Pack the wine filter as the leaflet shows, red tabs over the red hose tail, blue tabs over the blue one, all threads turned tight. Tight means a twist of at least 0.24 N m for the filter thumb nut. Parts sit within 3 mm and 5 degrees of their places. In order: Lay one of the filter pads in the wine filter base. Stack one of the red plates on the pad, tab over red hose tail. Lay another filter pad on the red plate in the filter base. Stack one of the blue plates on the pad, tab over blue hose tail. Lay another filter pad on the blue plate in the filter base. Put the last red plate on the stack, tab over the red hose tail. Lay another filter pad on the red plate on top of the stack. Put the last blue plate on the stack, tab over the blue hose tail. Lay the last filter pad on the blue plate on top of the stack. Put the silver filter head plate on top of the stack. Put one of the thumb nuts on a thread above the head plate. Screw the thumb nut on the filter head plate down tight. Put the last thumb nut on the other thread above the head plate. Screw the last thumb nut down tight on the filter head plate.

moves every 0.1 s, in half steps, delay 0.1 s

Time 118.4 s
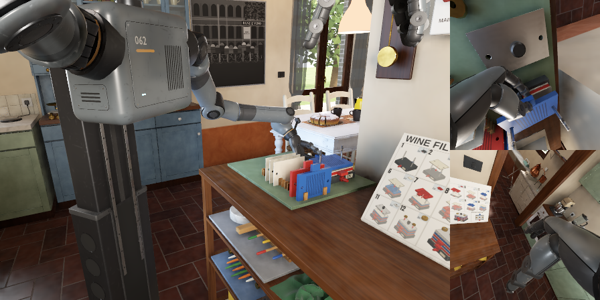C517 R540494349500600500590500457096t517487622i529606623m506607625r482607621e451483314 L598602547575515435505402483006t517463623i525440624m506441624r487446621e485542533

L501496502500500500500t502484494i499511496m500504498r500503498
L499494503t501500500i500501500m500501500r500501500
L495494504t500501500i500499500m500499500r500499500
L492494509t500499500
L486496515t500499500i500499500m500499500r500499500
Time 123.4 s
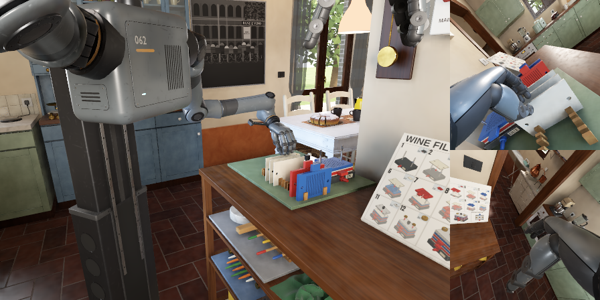C517 R540494349500600500590500457096t517487622i529606623m506607625r482607621e451483314 L557594536515593467460536584013t517468624i525438625m506439625r486438621e467544533

L500510500
L500510500
L500512500
L498512501
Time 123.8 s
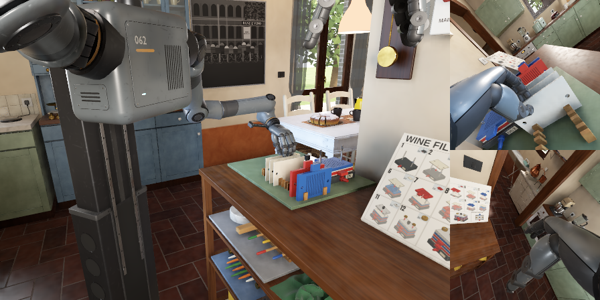C517 R540494349500600500590500457096t517487622i529606623m506607625r482607621e451483314 L557596536515593467460536584013t517468624i525438625m506439625r486438621e468545532

L498510501
L500506500
hold
hold
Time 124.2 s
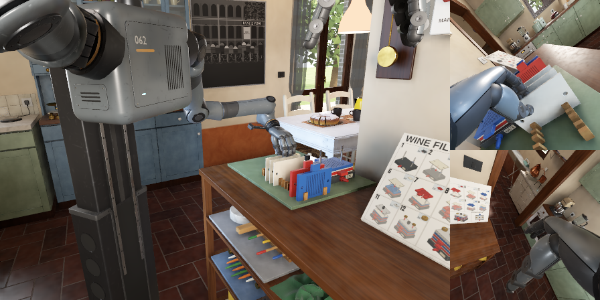C517 R540494349500600500590500457096t517487622i529606623m506607625r482607621e451483314 L557598536516593467460536584013t517468624i525438625m506439625r486438621e469545532

Lt500497500i500503500m500503500r500502500
Lt500495500i500505500m500505500r500504500
Lm500505500
Lt500495500i499505500m500505500r500504500
Lt500496500i500505500m500505500r500504500
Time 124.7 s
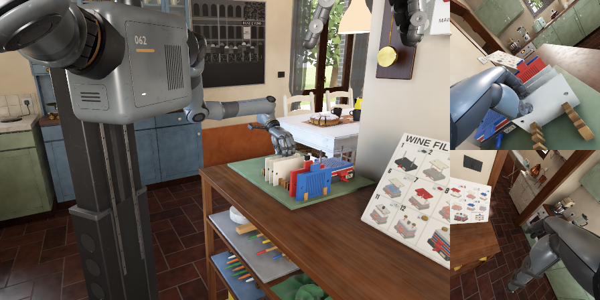C517 R540494349500600500590500457096t517487622i529606623m506607625r482607621e451483314 L557598536516593467460536584004t517464624i524443625m506443625r486442621e469545532

Lt499500500i499505500m500501500r500504500
Lt500493497i500504498m500502498r501507500
Lt502478491i499510495m500505497r500502499
Lt505466483i499517491m500509495r500505498
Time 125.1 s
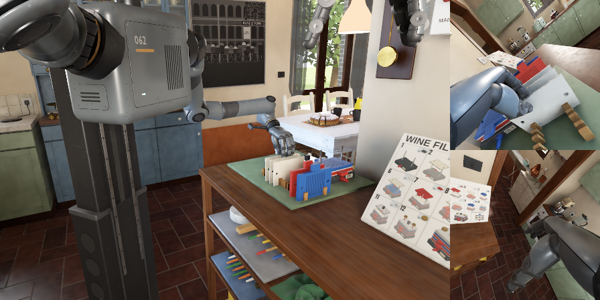C517 R540494349500600500590500457096t517487622i529606623m506607625r482607621e451483314 L557598536515593467461536585001t517463624i524446625m506445624r487445622e469545532

Lt506465481i499518491m500510495r501507497
Lt506466482i498519491r500506497
L499500498m500511495
Lr501507497
Lr500506497
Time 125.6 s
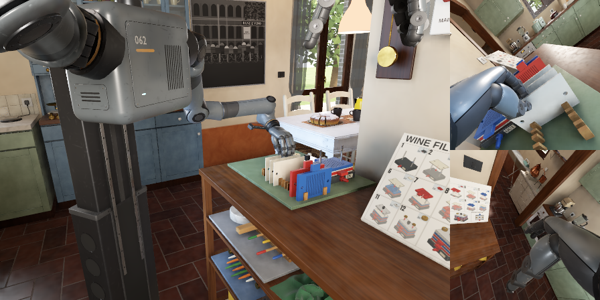C517 R540494349500600500590500457096t517487622i529606623m506607625r482607621e451483314 L557598536515593468461536585000t516460623i524446624m506445624r487444621e469545532

L500498500
L500488500503500501500
L500476500505500503500
L499462498515498508500
L501454496523498512500
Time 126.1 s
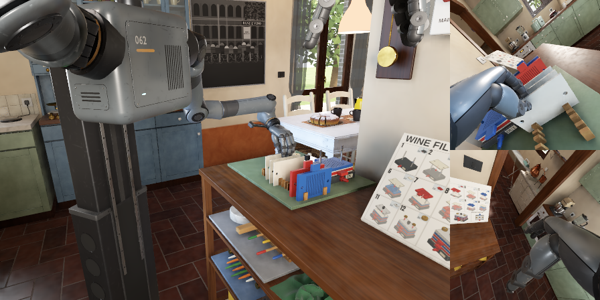C517 R541494349500600500590500457096t517487622i529606623m506607625r482607621e451483314 L557596536514594469461534585000t516460623i524446624m506446624r487445621e468544533

L500458494523500512500
L501470496518500509500
L502486499m500509495r500503499
L502496499503500501500
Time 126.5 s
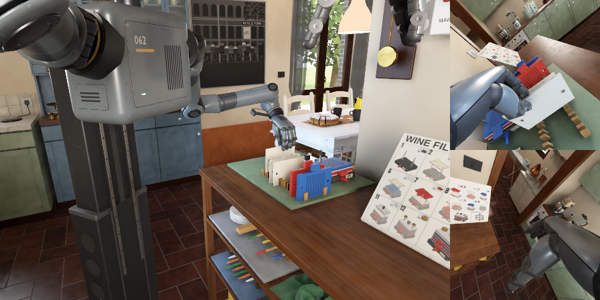C517 R540494349500600500590500457096t517487622i529606623m506607625r482607621e451483314 L557587535507599485458517589000t517460623i524446624m506446624r487446620e465541536

hold
L498500501
hold
hold
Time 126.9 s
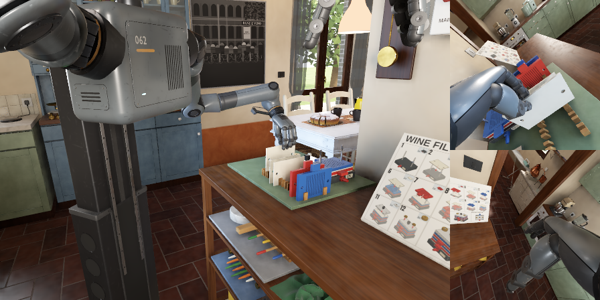C517 R541494349500600500590500457096t517487622i529606623m506607625r482607621e451483314 L557587535506599486458515589000t517460623i524446624m506446624r487446620e465541536

L502476506496494508500
L504454511489486520500
L510448520483478534500
L517454526480472544500
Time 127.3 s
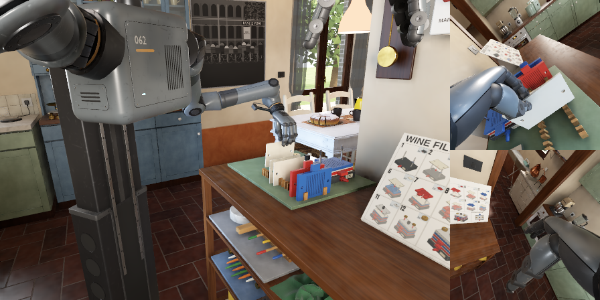C517 R540494349500600500590500457096t517487622i529606623m506607625r482607621e451483314 L557582536500598483453516587000t517460623i524446624m506446624r487446620e466539538

L527460527479468548500
L533472525482466550500
L538482520484462549500
L540486515486460548500
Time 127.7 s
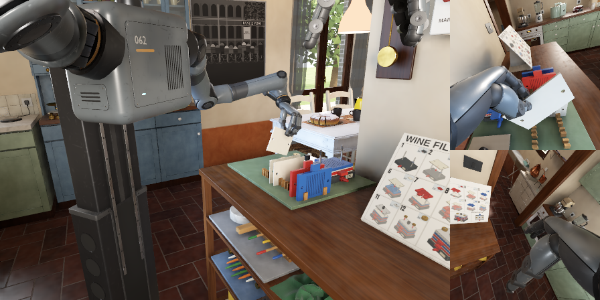C517 R540494349500600500590500457096t517487622i529606623m506607625r482607621e451483314 L562573541473590465430506571000t517460623i524446624m506446624r487446620e479533542

L543490512487458546500
L545494509488456543500t507467482i498519490
L544500505488454543500
L543502503488452541500
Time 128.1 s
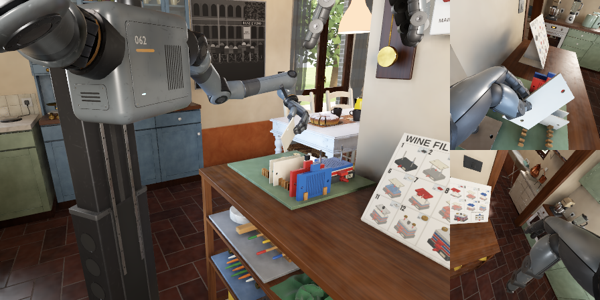C517 R540494349500600500590500457096t517487622i529606623m506607625r482607621e451483314 L570571543458572445413485547000t517460623i524446624m506446624r487446620e492528542

L542504502490452541500
L542506500490452541500
L541508498489450539500
L539510498488450537500
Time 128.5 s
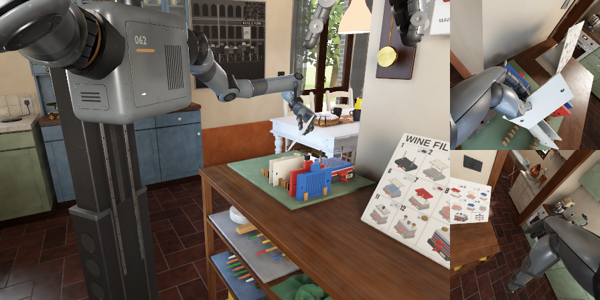C517 R540494349500600500590500457096t517487622i529606623m506607625r482607621e451483314 L580571543461553425411459517000t517460623i524446624m506446624r487447620e500526540

L535510498487450538500
L532514496485450538500
L529516493485450538500e496506499
L527518492485450538500
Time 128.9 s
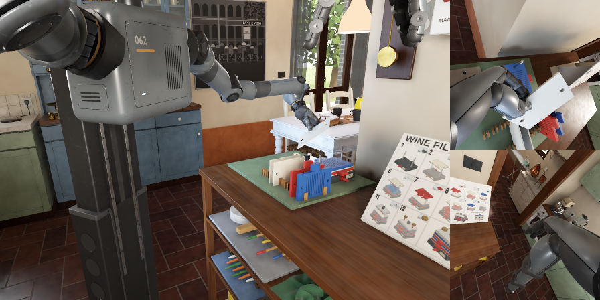C517 R540494349500600500590500457096t517487622i529606623m506607625r482607621e451483314 L588573542480535409425435491000t517460623i524446624m506446624r487447620e503527538

L521518493485450538500
L517520495482452537500
L515522495482452537500
L513524494483452539500
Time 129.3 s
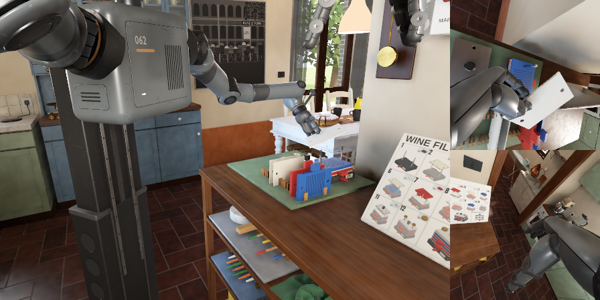C517 R540494349500600500590500457096t517487622i529606623m506607625r482607621e451483314 L594576540507522403453415478000t517460623i524446624m506446624r487447620e500529538

L506526494481452539500
L503524495480456538500
L501520497484464528500
L501514497489476520500
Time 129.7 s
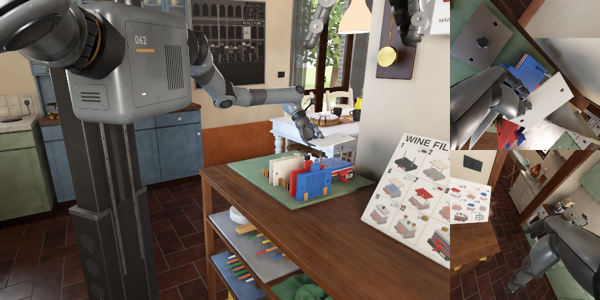C517 R540494349500600500590500457096t517487622i529606623m506607625r482607621e451483314 L597582539535514408487403480000t517460623i524446624m506446624r487447620e496533537

L499508498495488510500
hold
hold
hold
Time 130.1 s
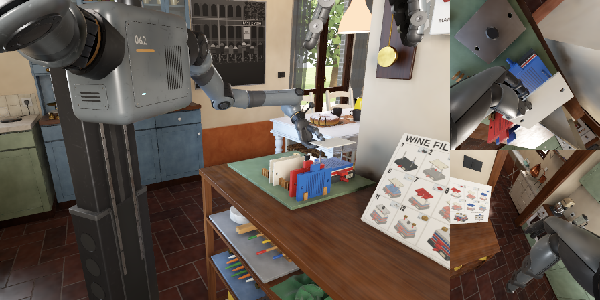C517 R540494349500600500590500457096t517487622i529606623m506607625r482607621e451483314 L598584539544513411498401484000t517460623i524446624m506446624r487447620e495534537

L500510500503498501500
L500520500
L498522501501498502500
L500518500
L500516500
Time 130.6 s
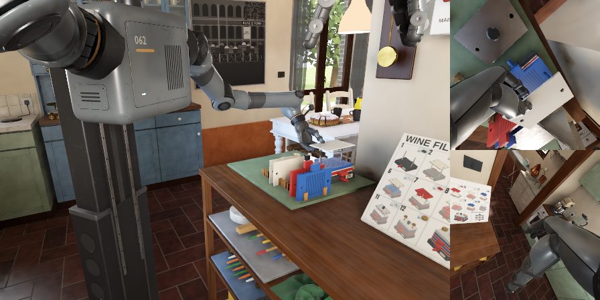C517 R540494349500600500590500457096t517487622i529606623m506607625r482607621e451483314 L598587539545515412499401483000t517460623i524446624m506446624r487447620e495535536

L498514501
L498508501
hold
L500500500
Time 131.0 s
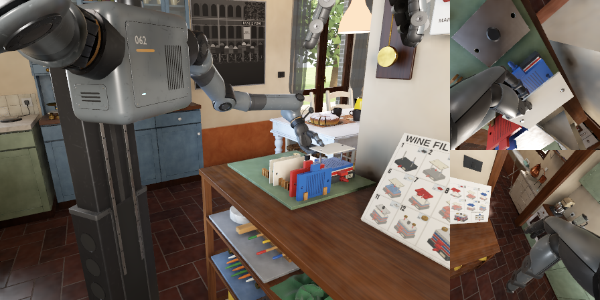C517 R540494349500600500590500457096t517487622i529606623m506607625r482607621e451483314 L598590539545515412500401483000t517460623i524446624m506446624r487447620e496535535

hold
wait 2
L500514500507500502500
L500528500512500505500
L501526497518498509500
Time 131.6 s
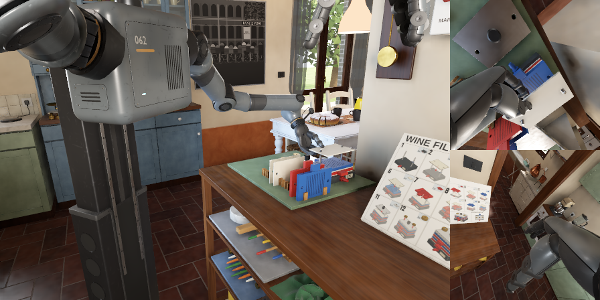C517 R540494349500600500590500457096t517487622i529606623m506607625r482607621e451483314 L598592539545518413501402480000t517460623i524446624m506446624r487447620e496535535

L501516497523498512500
L501508497523500512500
L501506497522500510500
L499508498517500507500t506468483i498520490m500508496r500503499
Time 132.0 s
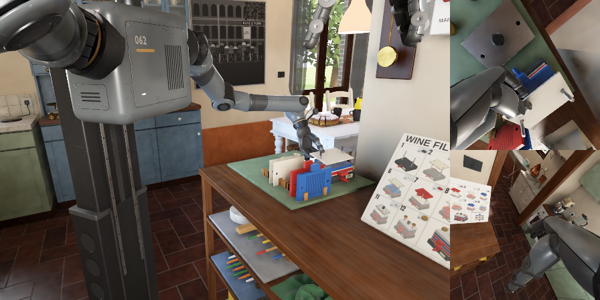C517 R540494349500600500590500457096t517487622i529606623m506607625r482607621e451483314 L598596539544535417508407465000t517460623i524446624m506446624r487447620e496535536

L499512498510500505500
L500510500
hold
hold
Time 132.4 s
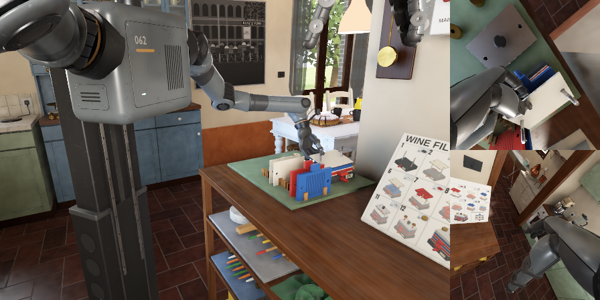C517 R540494349500600500590500457096t517487622i529606623m506607625r482607621e451483314 L598598539542542420511410459000t517460623i524446624m506446624r487447620e496535536

hold
L498496501t505475488i499515493m500506497
L498494501t501491497i500505498m500502499r500501500
L497494505t500501500i500499500m500499500r500499500
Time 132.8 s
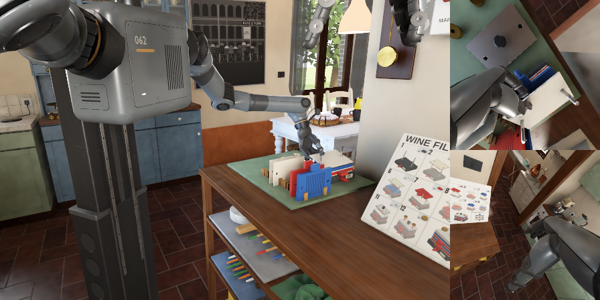C517 R540494349500600500590500457096t517487622i529606623m506607625r482607621e451483314 L598598539543542420511409459000t517460623i524446624m506446624r487447620e496535536

L495496510
L491496518m500499500r500498500
R499500503 L488496523t500500499i500499500m500499500r500498500
L487496525t500504500i500496500m500495500r499494500
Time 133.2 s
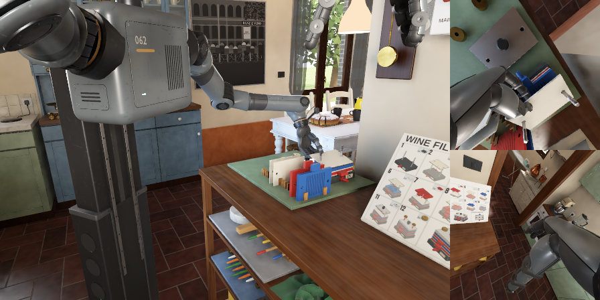C517 R541494349500600500590500457096t517487622i529606623m506607625r482607621e451483314 L597597541543542420511409459002t517463623i524444625m506445624r487446620e495534537

L485492526502502499500t500503500m500497500r500496500
L486480521505508496500t500507501i501494500m500493500r499493501
R499500498 L489472512512518490500
L489472504520532483500e477484522
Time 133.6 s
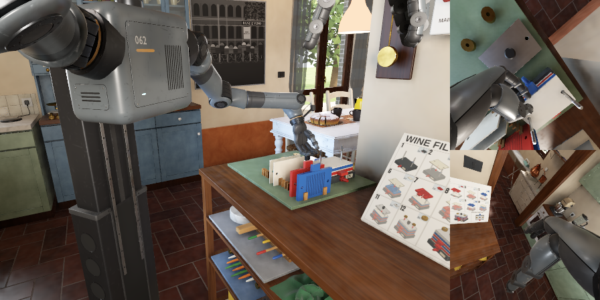C517 R541494349500600500590500457096t517487622i529606623m506607625r482607621e451483314 L594594546540543419508411456012t517467623i525439624m506439624r486439621e493533539

L486476496527544479500r500498500
L486482490531548478500
L487488485530550476500
L484492482530550476500
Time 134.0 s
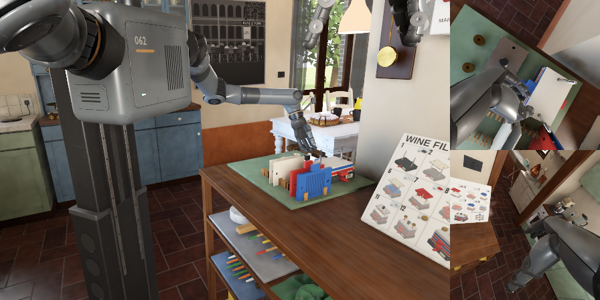C517 R540494349500600500590500457096t517487622i529606623m506607625r482607621e451483314 L591590545522555420477423441016t517470624i525437624m506437624r486437621e488530543

L483494480531550478500
L483496480531550480500
L485496479530552480500
L485498478530552480500
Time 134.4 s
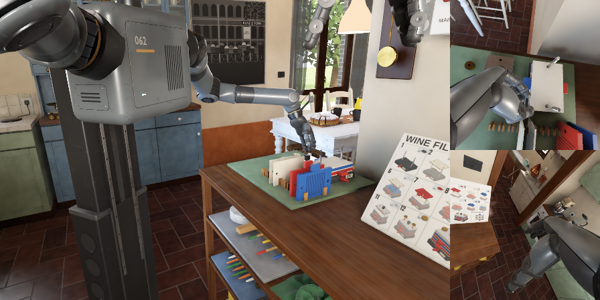C517 R540494349500600500590500457096t517487622i529606623m506607625r482607621e451483314 L586589541503571430443444440016t517470624i525437625m506437624r486436621e482528545

L484498476531550480500
L482498476531550480500
L482498476531552480500
L483498474531550480500e479480513
